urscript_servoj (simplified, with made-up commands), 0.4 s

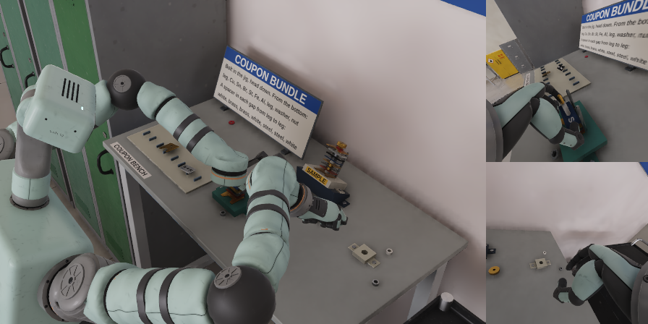R joints 147 92 -119 120 -132 84 -89, 570 -308 155, 29 25 -93, 65 -76 0, 11, tips 15 23 90, 14 56 91, 5 37 62. L joints 134 19 -109 79 -125 118 -41, 582 3 51, 44 0 -90, 1 -100 0, 27, tips 14 -13 91, 13 -67 91, 6 -38 53. Torso joints 121. Base. Camera -45 -854 937, 48 63 -61, 80 -60 0
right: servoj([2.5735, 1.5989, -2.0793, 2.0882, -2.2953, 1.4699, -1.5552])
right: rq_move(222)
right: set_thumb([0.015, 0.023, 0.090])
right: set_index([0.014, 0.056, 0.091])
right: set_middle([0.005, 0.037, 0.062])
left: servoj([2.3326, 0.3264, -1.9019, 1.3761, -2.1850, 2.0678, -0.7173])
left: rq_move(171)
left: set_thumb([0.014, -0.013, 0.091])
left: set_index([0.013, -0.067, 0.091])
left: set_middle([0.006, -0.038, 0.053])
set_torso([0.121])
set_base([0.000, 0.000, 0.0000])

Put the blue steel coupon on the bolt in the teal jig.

right: set_thumb([0.015, 0.023, 0.091])
right: set_index([0.015, 0.055, 0.092])
left: rq_move(165)
left: set_thumb([0.013, -0.011, 0.091])
left: set_index([0.013, -0.068, 0.091])
set_base([0.000, 0.000, -0.0001])
